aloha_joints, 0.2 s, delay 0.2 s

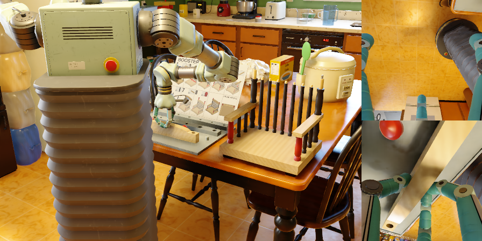R joints 48 42 -79 112 -157 102 70, 388 -189 65, 0 0 -100, -84 54 0, 19, tips 0 -26 147, 6 12 141, -6 12 141. L joints 114 43 -97 91 -114 123 -83, 511 254 464, 0 0 -100, 0 -100 0, 142, tips 0 82 147, 71 -41 147, -71 -41 147. Torso joints 469. Base. Camera -1219 -295 712, 93 2 -36, 2 -100 -2
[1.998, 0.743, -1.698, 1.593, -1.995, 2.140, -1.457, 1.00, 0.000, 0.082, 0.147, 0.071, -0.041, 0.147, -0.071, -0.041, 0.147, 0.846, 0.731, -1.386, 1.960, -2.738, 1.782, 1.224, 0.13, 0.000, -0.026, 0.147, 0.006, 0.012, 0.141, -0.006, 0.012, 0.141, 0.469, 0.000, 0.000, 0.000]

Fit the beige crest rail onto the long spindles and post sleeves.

[1.998, 0.743, -1.698, 1.594, -1.995, 2.140, -1.456, 1.00, 0.000, 0.082, 0.147, 0.071, -0.041, 0.147, -0.071, -0.041, 0.147, 0.896, 0.748, -1.379, 2.020, -2.715, 1.842, 1.227, 0.03, 0.000, 0.007, 0.128, -0.003, -0.011, 0.129, 0.003, -0.012, 0.128, 0.469, 0.000, 0.000, 0.000]
